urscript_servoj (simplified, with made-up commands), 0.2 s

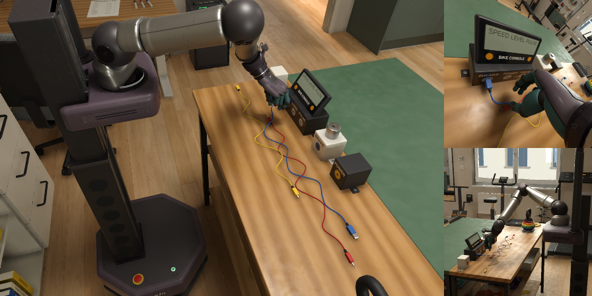R joints 30 74 53 104 59 -68 -48, 574 21 80, 7 3 -100, 73 -69 2, 24, tips 15 28 124, 24 66 125, 6 66 125, -10 40 66, -21 39 59. Torso joints 830. Base. Camera 103 -832 816, 21 67 -71, 96 -29 1
servoj([0.5231, 1.2918, 0.9302, 1.8140, 1.0220, -1.1876, -0.8446])
rq_move(192)
set_thumb([0.015, 0.028, 0.124])
set_index([0.024, 0.066, 0.125])
set_middle([0.006, 0.066, 0.125])
set_ring([-0.010, 0.040, 0.066])
set_little([-0.021, 0.039, 0.059])
set_torso([0.830])
set_base([0.000, 0.000, 0.0000])

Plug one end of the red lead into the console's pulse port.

servoj([0.6579, 1.2565, 0.8860, 1.9105, 0.8429, -0.9331, -1.0293])
rq_move(191)
set_thumb([0.015, 0.027, 0.124])
set_index([0.024, 0.067, 0.125])
set_middle([0.006, 0.067, 0.125])
set_ring([-0.010, 0.040, 0.067])
